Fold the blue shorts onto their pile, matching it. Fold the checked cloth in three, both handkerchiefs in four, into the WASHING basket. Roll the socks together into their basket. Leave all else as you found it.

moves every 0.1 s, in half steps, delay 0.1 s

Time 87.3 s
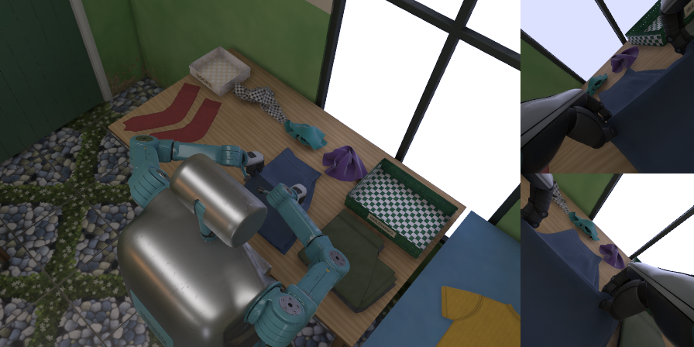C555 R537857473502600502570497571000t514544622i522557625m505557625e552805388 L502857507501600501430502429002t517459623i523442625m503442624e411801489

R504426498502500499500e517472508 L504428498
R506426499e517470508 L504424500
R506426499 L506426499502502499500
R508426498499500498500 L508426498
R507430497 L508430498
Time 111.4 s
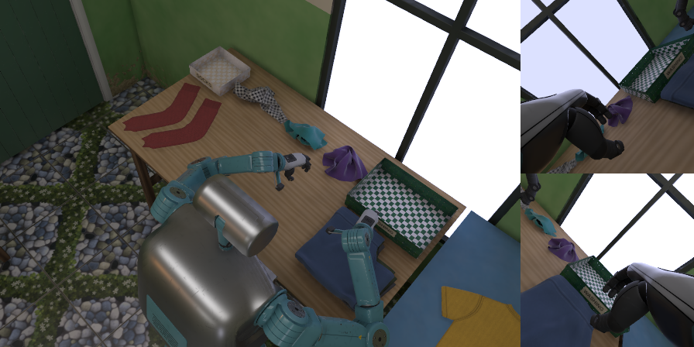C555 R591839439515597521558474577045t515517624i521577625m504577625e582841351 L540839494522597514419526448045t515483624i521423625m504423625e455841496

B504535502
B504542503
B505547503
B506552503
B506557504
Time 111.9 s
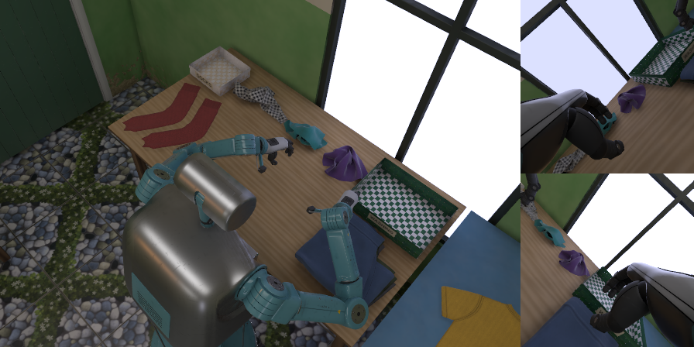C555 R575839461515597521557474578045t515517624i521577625m504577625e566841374 L523839516522597515420526447045t515483624i521423625m504423625e437841518

B506561504
B507564504
B507566505
B507568505
B507569505
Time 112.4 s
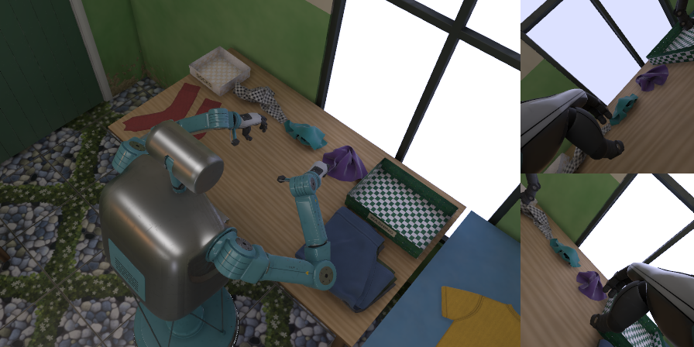C555 R554839489515597521556474579045t515517624i521577625m504577625e549841398 L501839543521597515420526445045t515483624i521423625m504423625e418841540

B507569504
B507568504
B507567504
B507565505
B507562505
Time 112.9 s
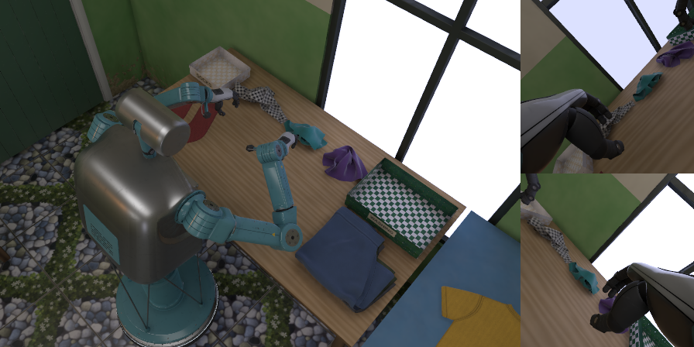C555 R526839525514597521555474580045t515517624i521577625m504577625e521841437 L472839577521597515421526444045t515483624i521423625m504423625e386841576

B506558504
B506553503
B505548503
B505543503
B504537503
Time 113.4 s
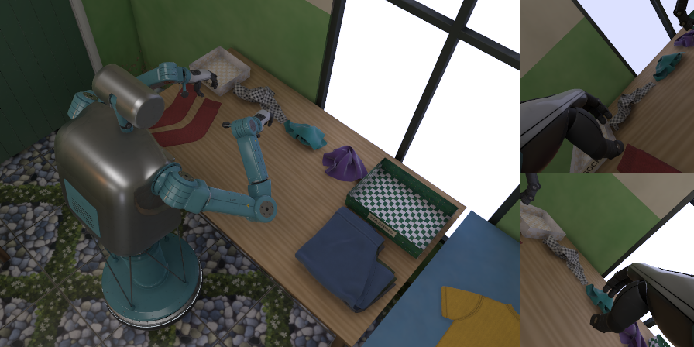C555 R506839549514597522553474581045t515517624i521577625m504577625e502841461 L452839601521597515422526443045t515483624i521423625m504423625e366841598

B503530502
B502523501
B502516501
B501509501
hold
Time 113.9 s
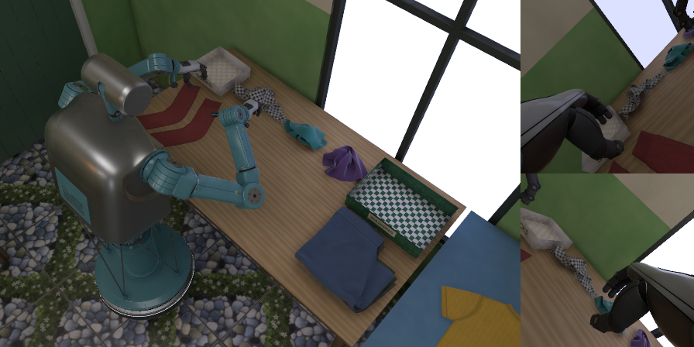C555 R499839558514597522553474581045t515517624i521577625m504577625e495841470 L444839610521597516423526442045t515483624i521423625m504423625e359841606

hold
hold
hold
hold
hold
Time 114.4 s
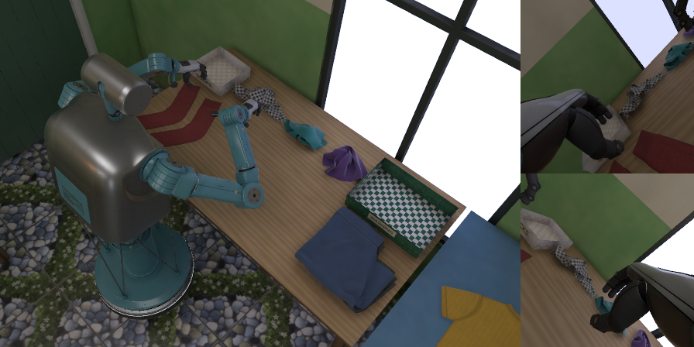C555 R499839558514597522553474581045t515517624i521577625m504577625e495841471 L444839610521597516423526442045t515483624i521423625m504423625e358841607

R512504512
R525510526498502501500
R538516540498504501500
R545520550500506500500
R551524554498506501500
